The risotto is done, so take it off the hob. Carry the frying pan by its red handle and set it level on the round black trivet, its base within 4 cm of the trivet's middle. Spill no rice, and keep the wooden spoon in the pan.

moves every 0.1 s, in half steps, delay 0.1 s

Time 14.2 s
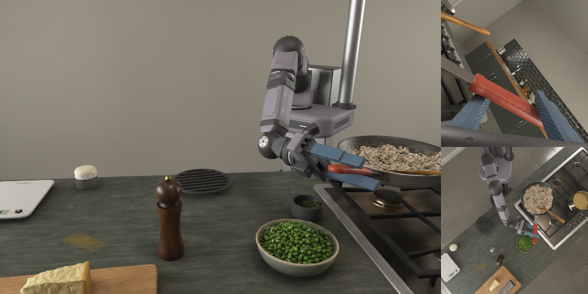C519 R577572418560493420443426464075e550521525

hold
hold
hold
hold
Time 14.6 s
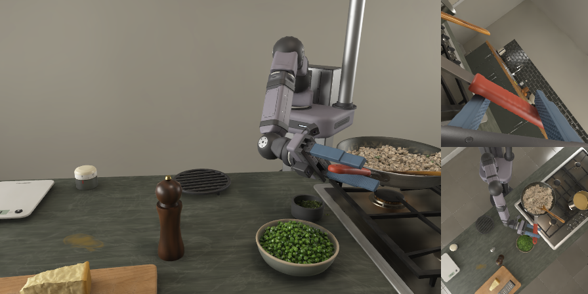C519 R576572418560493420443426464075e550522525

hold
hold
hold
hold
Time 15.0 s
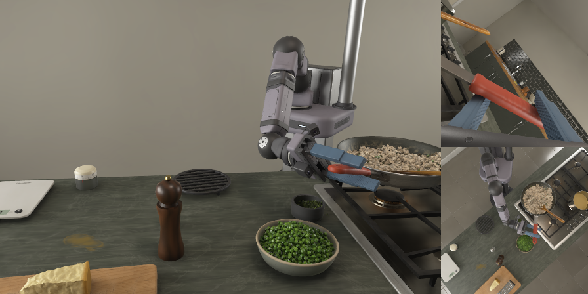C519 R577572418560493420443426464075e550522525

hold
hold
hold
hold
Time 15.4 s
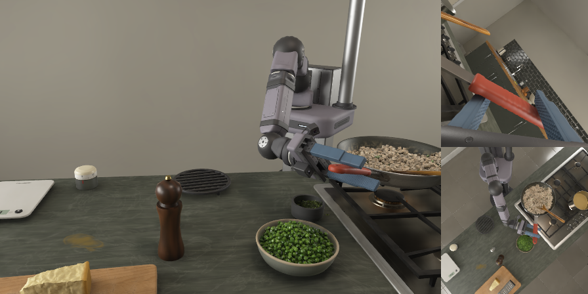C519 R577572418560493421443426464075e550522525

hold
R484490509529504475500
R466490514529506475500
R445488523527508476500
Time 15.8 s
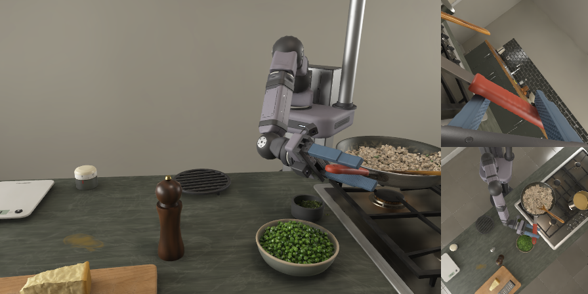C519 R574572419559493419442427464075e549521525

R428490530525510476500
R413490536523512474500
R402490538523514474500
R399488541523514474500
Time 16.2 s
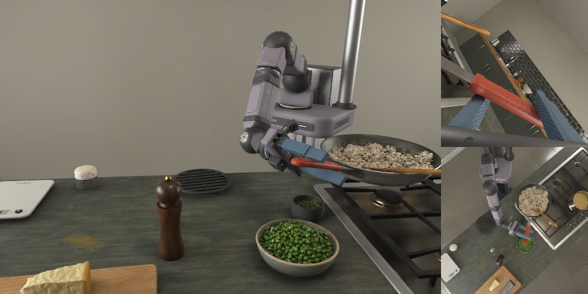C519 R558572425552493415440426469075e543518529

R398488542522516472500
R399490543523518470500
R399492543523520467500
R400490545522518468500
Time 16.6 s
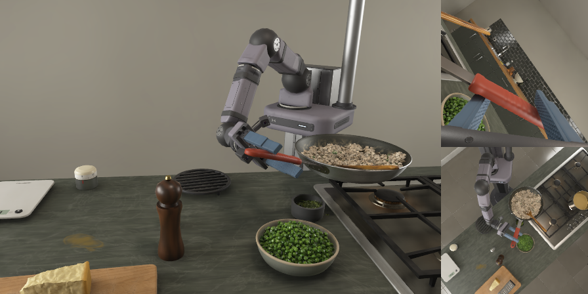C519 R535571434543492410437426476075e533517536

R401490547520516469500
R399490548519516468500
R399490548518518466500
R399492548517520464500
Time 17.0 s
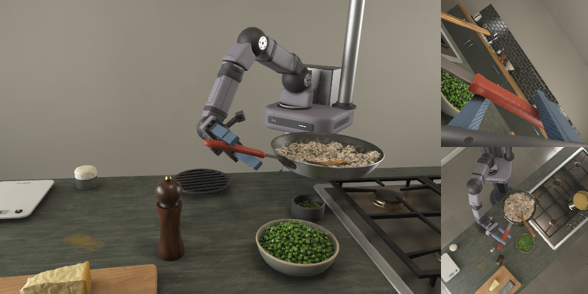C519 R513570444533492406436425484075e525516543

R402492548517520464500
R403494550518518466500
R402494551517516464500
R403494553514518464500
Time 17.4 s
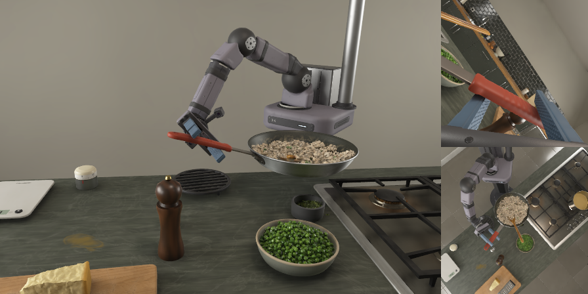C519 R492570455521492403434425492075e517517551

R400492552513520462500
R400494552512522460500
R404496554512520460500
R405498556510520462500
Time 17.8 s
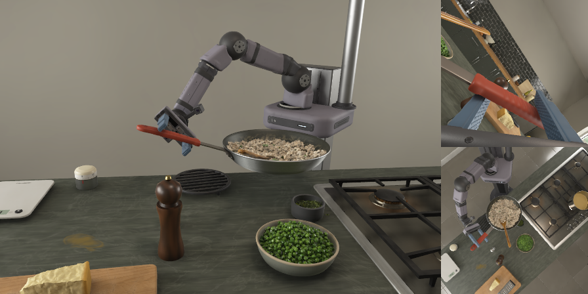C519 R467570468507491401433426502075e509520561

R403496557508518463500
R403498557508518463500
R404498559506520459500
R404500559505522458500
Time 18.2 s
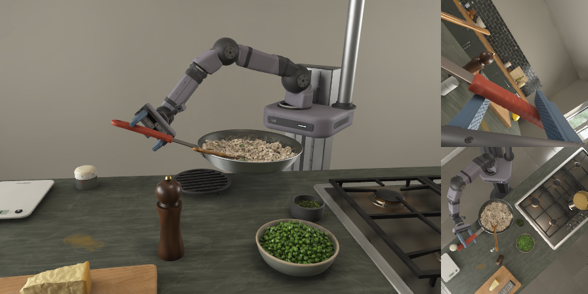C519 R449571479498492400435424507075e505525567

R404504559502524457500
R406508558503522459500
R409516558502520460500
R413522557500518461500
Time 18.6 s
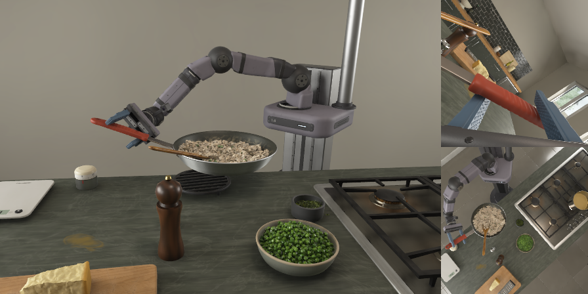C519 R429574492483492402436425517075e500532574

R424532552499518460500
R446536538496514456500
R464534522495512455500
R481528511
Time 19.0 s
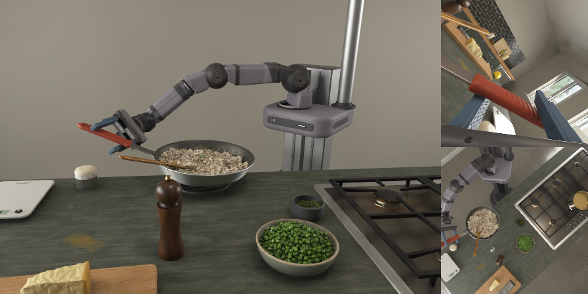C519 R414583502475492404439424523075e497547580

R490518507495504457500
R495510503
R499504503495500462500
R501502502496500466500
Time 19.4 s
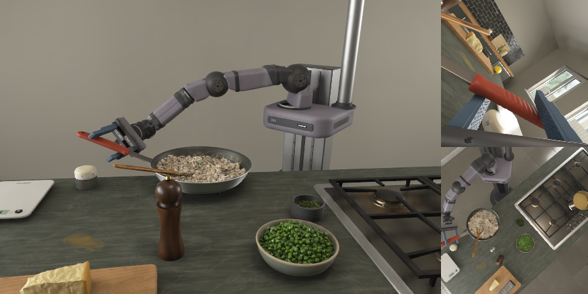C519 R412589503472492404438425524075e497555580

R501500502496500473500
hold
hold
R503496501
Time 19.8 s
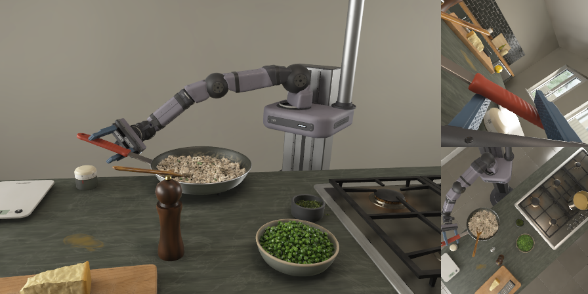C519 R412590503472492404438425524075e497556580

hold
hold
hold
hold
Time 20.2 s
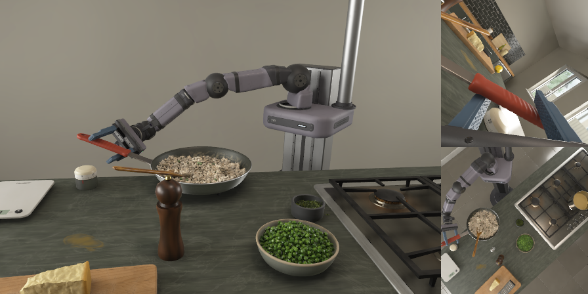C519 R412590503472492404438425524074e497556580

R500498500500500486540
R500502500501500494540
R503512498504500492536
R501512502
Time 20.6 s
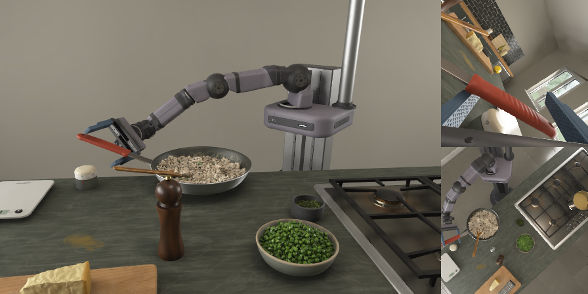C519 R412589503472493404439425524128e497556580

R505508521504500495500
R512508545507502495500
R518502565509504496500
R522500577513504498500
